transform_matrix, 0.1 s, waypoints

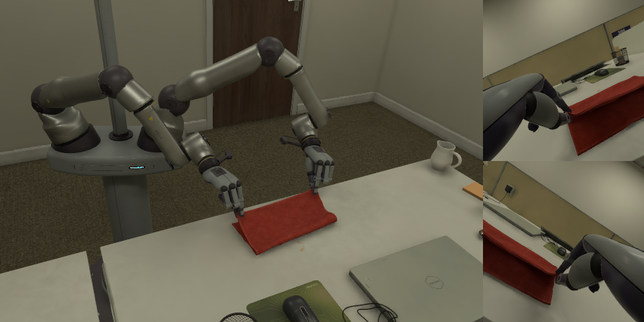R 441 414 61, 44 30 -85, 77 35 53, 0, tips 16 42 138, 23 54 138, 5 32 82, -11 28 70. L 340 668 63, 57 -7 -82, -80 -31 -52, 0, tips 17 -41 138, 23 -55 138, 6 -32 82, -11 -27 71. Camera 1313 317 778, -85 9 -53, 9 100 4
right matrix: -0.458 0.772 0.441 0.441 0.885 0.354 0.301 0.414 0.077 0.529 -0.845 0.061; gripper: 0.000; thumb: 0.016 0.042 0.138; index: 0.023 0.054 0.138; middle: 0.005 0.032 0.082; ring: -0.011 0.028 0.070
left matrix: 0.216 -0.796 0.565 0.340 -0.949 -0.307 -0.070 0.668 0.229 -0.521 -0.822 0.063; gripper: 0.000; thumb: 0.017 -0.041 0.138; index: 0.023 -0.055 0.138; middle: 0.006 -0.032 0.082; ring: -0.011 -0.027 0.071

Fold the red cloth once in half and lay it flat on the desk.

right matrix: -0.462 0.731 0.502 0.430 0.886 0.352 0.303 0.405 0.045 0.585 -0.810 0.043; thumb: 0.019 0.062 0.131; index: 0.022 0.037 0.130; middle: 0.005 0.032 0.079
left matrix: 0.220 -0.777 0.589 0.320 -0.948 -0.313 -0.058 0.660 0.230 -0.546 -0.806 0.044; thumb: 0.019 -0.062 0.130; index: 0.022 -0.038 0.131; middle: 0.005 -0.031 0.080; ring: -0.011 -0.028 0.071
